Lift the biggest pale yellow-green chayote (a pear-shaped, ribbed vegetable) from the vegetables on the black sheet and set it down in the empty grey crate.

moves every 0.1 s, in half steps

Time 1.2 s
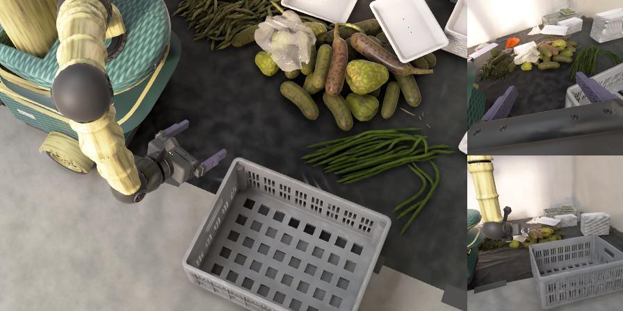C564 R464828422564540566573496432110e423726393

hold
R509502510497502505500
R521508523492504515500
R532514532488506524500
R538516539486508529500
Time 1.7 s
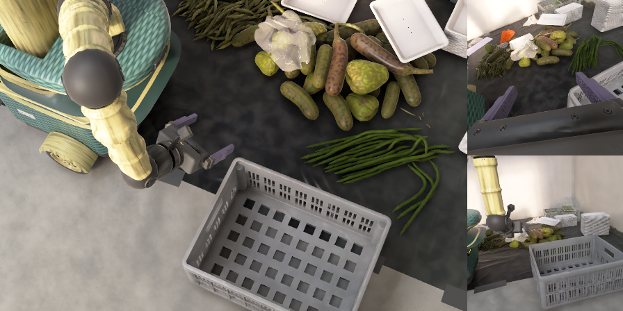C564 R469830427560553561571501429110e428722397

R539516543484510532500
R539516543485510534500
R537516541487508533500
R537514541484508532500
R537514541484510532500
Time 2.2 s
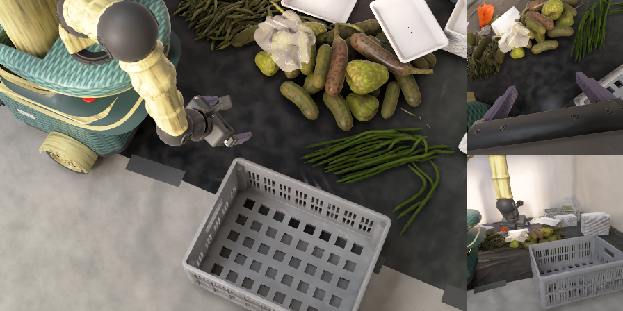C564 R479835439544577547563511423110e444712413

R537514541484510532500
R534514540484508532500
R534512540485508534500
R534512540486508531500
R532512539486508529500
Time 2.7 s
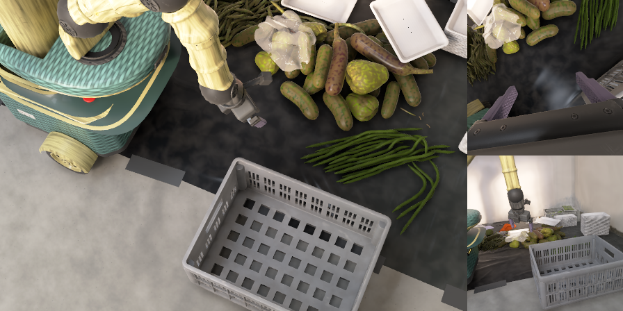C564 R489839450520592532552518416110e459707434

R531510537487508529500
R534508538487508527500
R534510540487510527500e554514615
R546512551486516523500
R561514561484522515500
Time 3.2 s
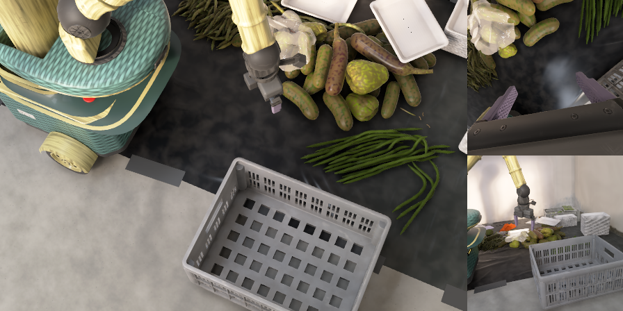C564 R498841460501598520540518410110e475710465

R568514563484524501500
R569514557485526485500
R558510543491524476500
R549506534492518473500
R535504521493514477500
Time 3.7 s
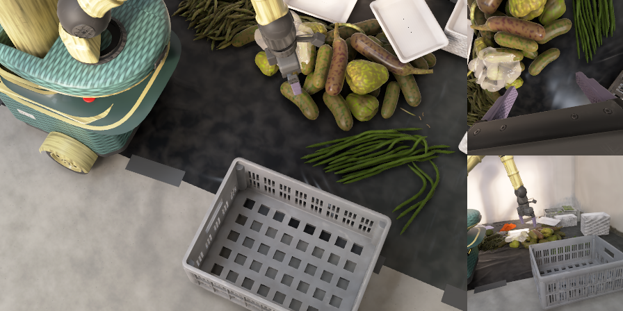C564 R515845473516598507521504402110e478713478

R523504514497512482500e498506384
R517500510498508486500e498516384
R519498509498508486500e499520409
R520500513497508484500e503526432
R530502518495512476500
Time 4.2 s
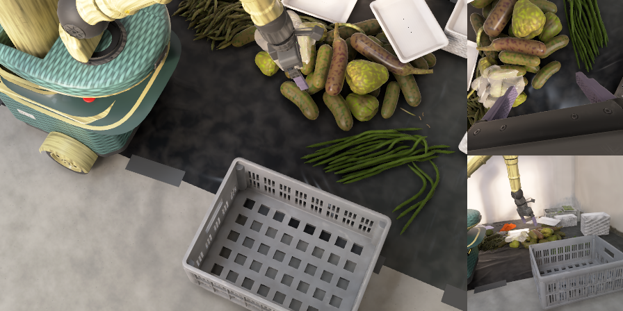C564 R522845477533594501511498401110e478718454

R540502522494516471500
R543502525495518468500
R543502525495518468500
R543502525494518466500
R538500524493516469500
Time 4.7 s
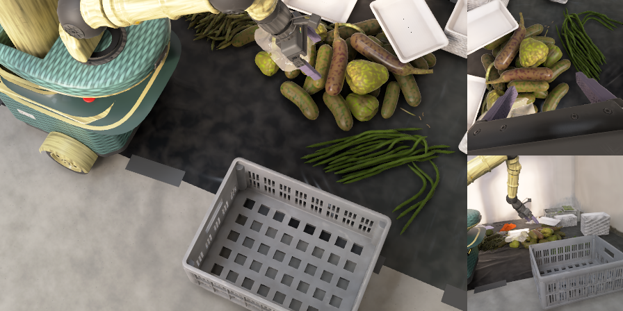C564 R534845484559580489492492401110e485731450

R531500522495512474500
R525500516496510480500
hold
R503500503499502496500
R500500500
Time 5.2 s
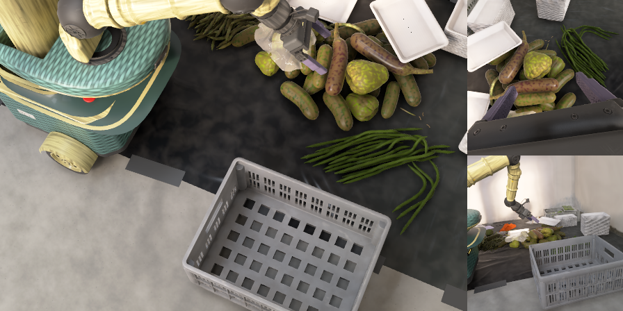C564 R538845487567572483484491402110e490737454

hold
R505504503
R527522513
R545538525500498500500
R548542530
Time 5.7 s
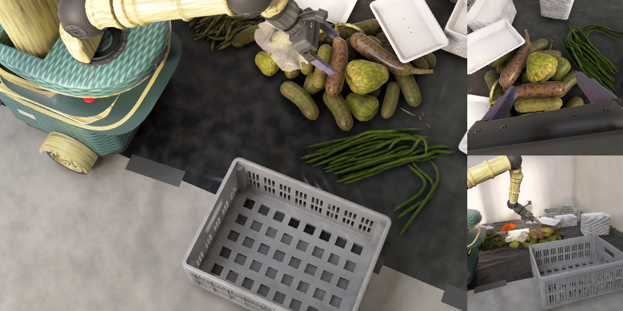C564 R545851491567572484485491401110e493743457

R541534528
R524520512
R508506500
R501500496
hold
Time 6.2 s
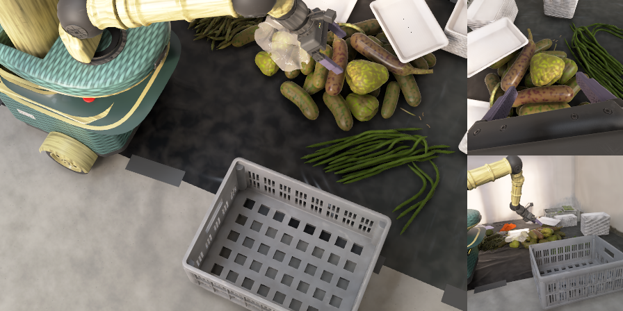C564 R549855492567572483485491402110e495748460

hold
hold
hold
R501500512
hold
hold
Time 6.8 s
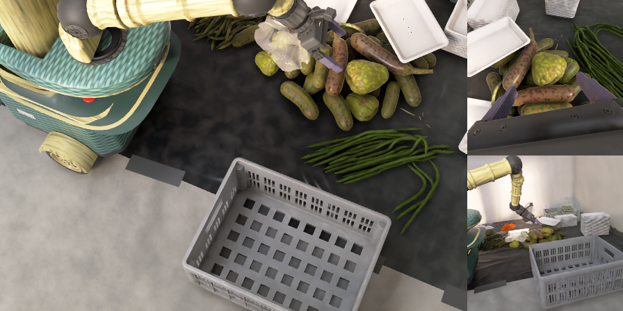C564 R549855494567572484485491401110e495748461

hold
R524514495498500501500
R549530488
R558540483498500501500
R558538483
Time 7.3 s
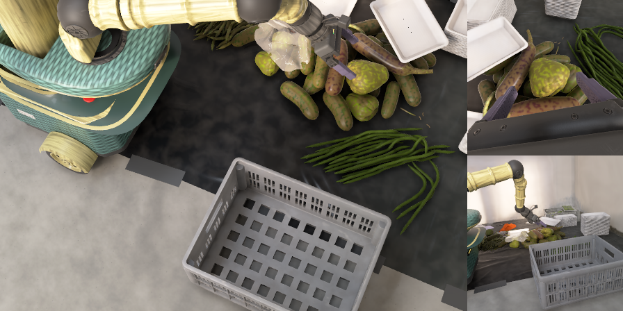C564 R559862491567572483485490402110e497754461

R554534484
R544528487498500499500
R523516493
R506504498500500500500
hold
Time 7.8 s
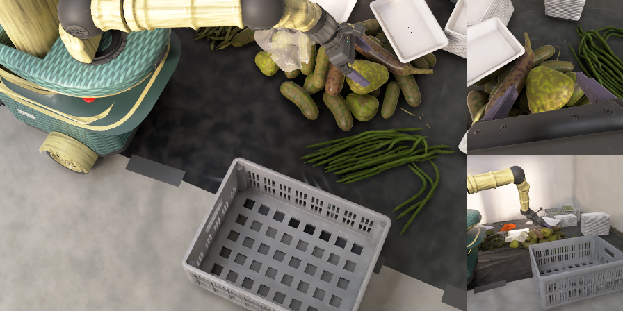C564 R567866489567572482485490402110e498762462

R500500500
R501500502
hold
R500506500
R499518498
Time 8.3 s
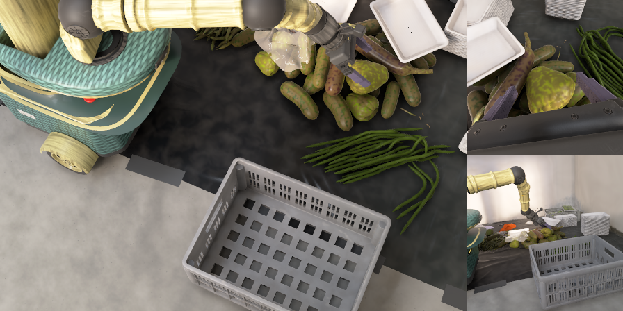C564 R567867489567572482485490402110e499762462

R497526497
R493528496
R495528497
R500526500
R501528502e502520508
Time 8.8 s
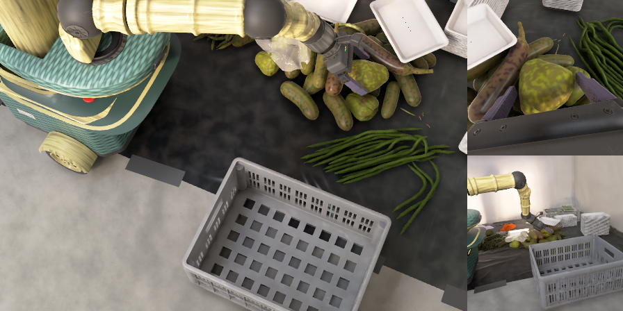C564 R566875487567572482485490402110e499769461

R501524502
R499524502
R499514502
R500504500
hold
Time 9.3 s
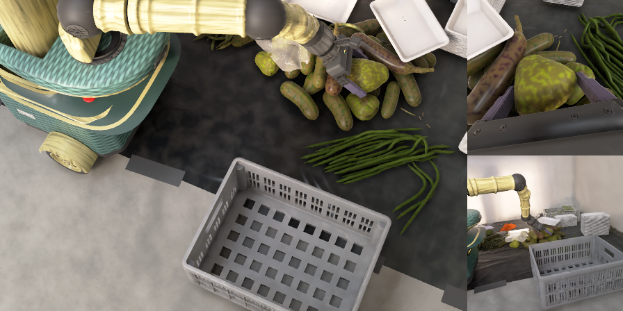C564 R566878488567572482485489402110e499772463

R502500499
R501500498500500500496
hold
R499500498500500500496
hold
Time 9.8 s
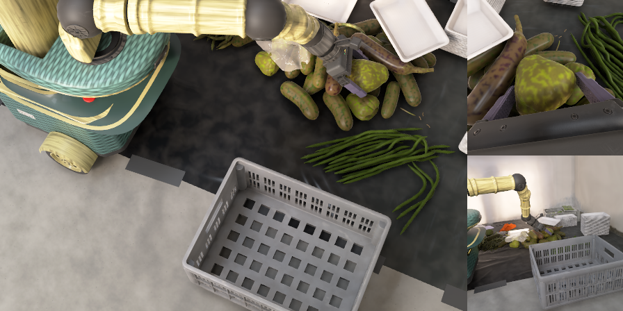C564 R566878488567572482485490402107e499772462

R502500499500500500496
R502500499500500500496
R500500500498500501506
R498500501498500501506
R500500500499500498506
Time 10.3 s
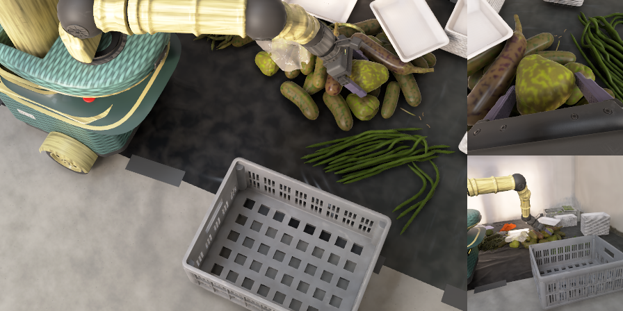C564 R566878488567572482485489402105e499772463

hold
R500500500500500500506
hold
R500492500
R500476500500500500506
R502452499
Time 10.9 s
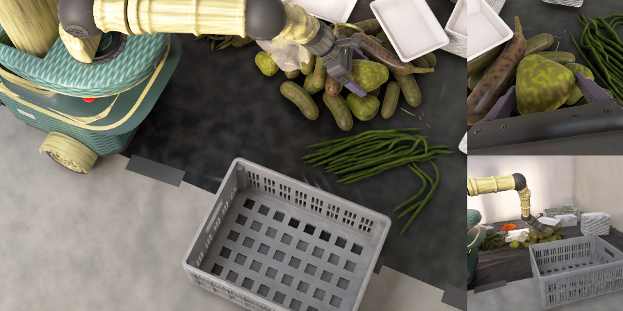C564 R566877487567572482485490402104e499770462

R501434502
R500418500
R500414500
R500418500
R501428502
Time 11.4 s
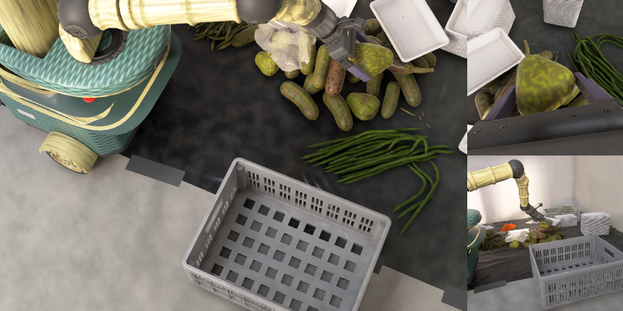C564 R566856487567572482485490402104e496752460

R501448502
R500476500
hold
hold
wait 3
R499496498
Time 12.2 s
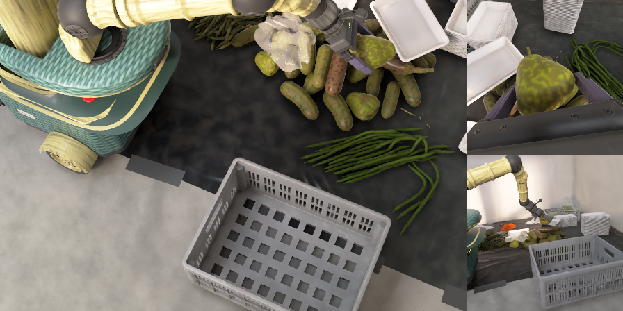C564 R566850487567572482485490402104e495747460

R500496494
hold
hold
hold
R486478473501504498500
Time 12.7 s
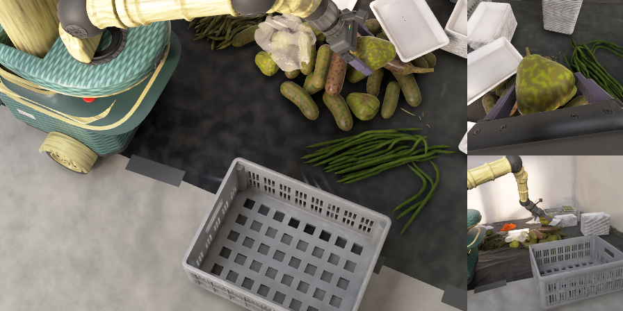C564 R566850487567572482485490402104e494747459

R473460441502506499500e474452462
R465450421504508499500
R458452414504510499500
R456458406504512499500
R456466405504512499500
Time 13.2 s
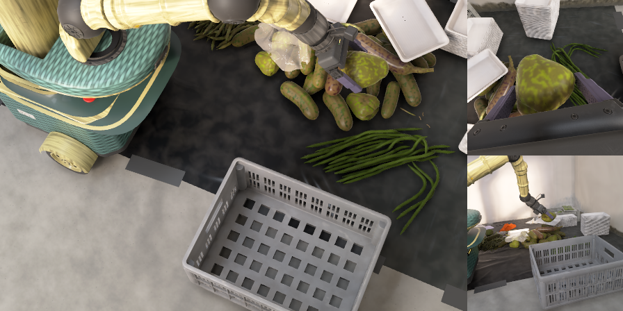C564 R557838465566572479477493403104e485733445

R455472403504510499500
R454478399504510501500
R454488399504512501500
R454494399504512499500
R453496401504512499500
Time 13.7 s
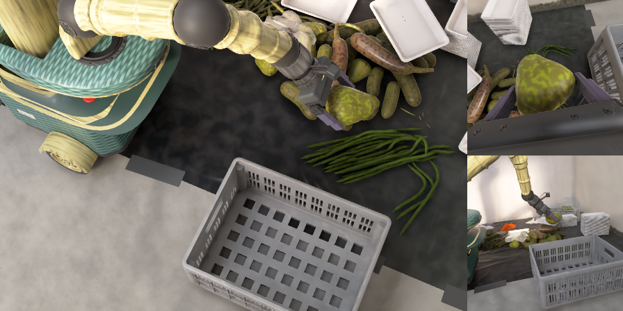C564 R544834438563573476467498406104e471726426

R452496399504512499500
R455498401504512499500e447494445
R454498399504512499500e446494449
R452496399504512499500e442496450
R452496399504512499500e440500451
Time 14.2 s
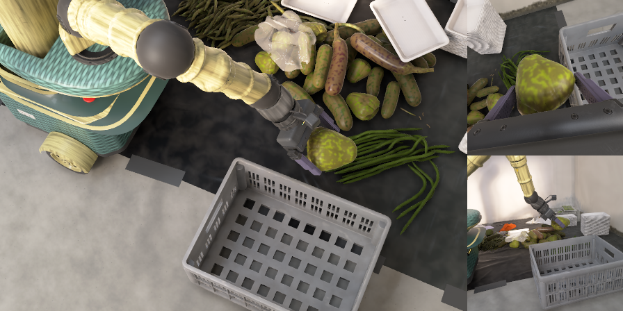C564 R532834410561574472456502410104e456724411

R452496399504512499500e439502455
R455498401504512499500e442504458
R455500401504512499500e445510460
R455506403504512499500e450516463
R458518406504512499500e456526463
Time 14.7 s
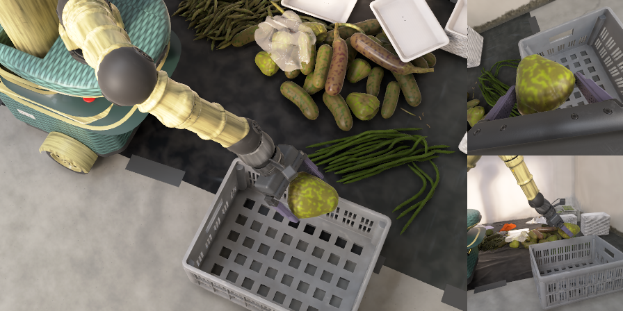C564 R519835382558576469446506416104e440726399

R464530411504510499500e464538461
R471546421504510499500e474552460
R479560433503508497500e484568461
R491574455501506498500e496578464
R498584471500504500500e503588468
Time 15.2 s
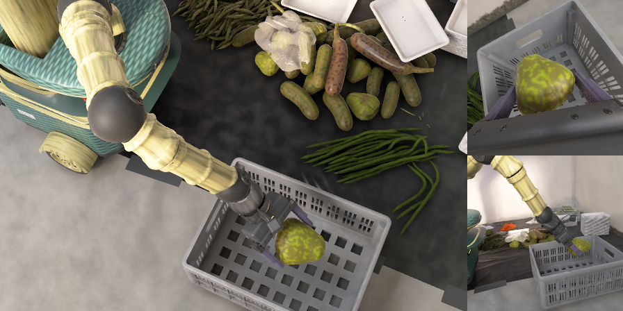C564 R513850361556576467440510421104e434742389

R506588486500504500500
R510588491
R513580494499502498500
R509572495
R507554496
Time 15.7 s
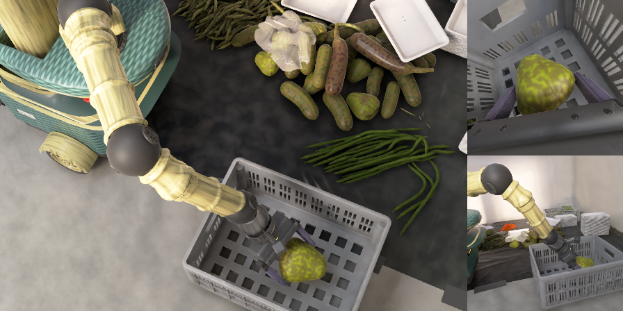C564 R515874358555577466438510423104e437766384

R505540496500500500500
R506530498
R504526499
R502514499
hold
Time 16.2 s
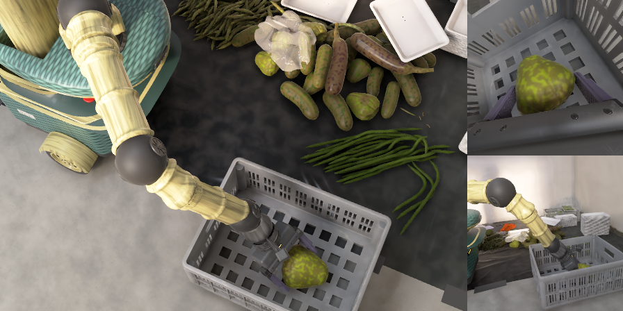C564 R517883357555576466438510423104e438775384

hold
R499502502502500499510
hold
R500500500
hold
